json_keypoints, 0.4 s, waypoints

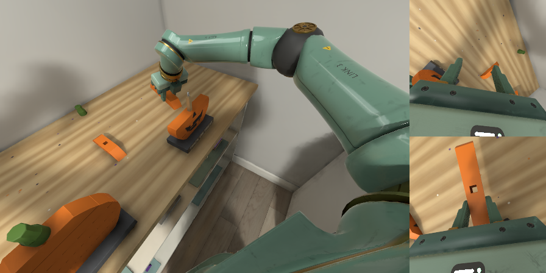R 691 -137 89, 40 9 -91, 21 -98 -1, 33. L 473 308 269, 33 5 -94, 88 -37 29, 63. Base. Camera 182 -34 459, 56 -28 -78, -45 -89 0
{"right": {"points": [643.0, -147.9, 198.6, 685.8, -110.8, 89.5, 697.0, -162.8, 89.1]}, "left": {"points": [433.0, 302.4, 381.7, 509.8, 292.8, 280.9, 436.3, 323.8, 256.5]}, "base": [0.0, 0.0, 0.000]}

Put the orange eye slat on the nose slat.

{"right": {"points": [595.5, -99.2, 257.1, 648.8, -88.6, 147.9, 638.6, -130.7, 147.5]}, "left": {"points": [432.7, 302.3, 381.9, 509.5, 292.7, 281.1, 436.1, 323.8, 256.7]}}
